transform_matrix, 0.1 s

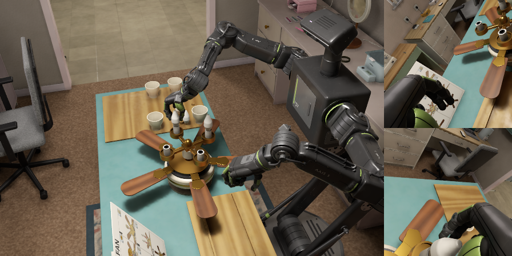R 555 -152 269, 1 1 -100, 70 -71 0, 23, tips 6 26 123, 24 64 125, 6 64 125, -10 43 56, -22 42 51. L 433 345 368, 0 -1 -100, -82 57 0, 49, tips 15 -15 124, 24 -78 125, 6 -79 126, -9 -40 66, -22 -39 60. Base. Camera 709 1088 1220, -14 -77 -63, -98 20 -4
right matrix: 0.711 0.703 0.005 0.555 0.703 -0.711 0.008 -0.152 0.009 -0.002 -1.000 0.269; gripper: 0.023; thumb: 0.006 0.026 0.123; index: 0.024 0.064 0.125; middle: 0.006 0.064 0.125; ring: -0.010 0.043 0.056; little: -0.022 0.042 0.051
left matrix: -0.569 -0.822 0.002 0.433 -0.822 0.569 -0.005 0.345 0.003 -0.004 -1.000 0.368; gripper: 0.049; thumb: 0.015 -0.015 0.124; index: 0.024 -0.078 0.125; middle: 0.006 -0.079 0.126; ring: -0.009 -0.040 0.066; little: -0.022 -0.039 0.060
base: 0.000 0.000 0.000

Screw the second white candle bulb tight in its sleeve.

right matrix: 0.716 0.698 0.001 0.555 0.698 -0.716 0.008 -0.149 0.006 -0.005 -1.000 0.270; gripper: 0.025; thumb: 0.006 0.024 0.123; index: 0.024 0.066 0.125; middle: 0.006 0.066 0.125; ring: -0.011 0.042 0.056; little: -0.022 0.042 0.050
left matrix: -0.569 -0.822 0.001 0.433 -0.822 0.569 -0.006 0.345 0.005 -0.004 -1.000 0.368; thumb: 0.015 -0.014 0.124; little: -0.021 -0.039 0.059
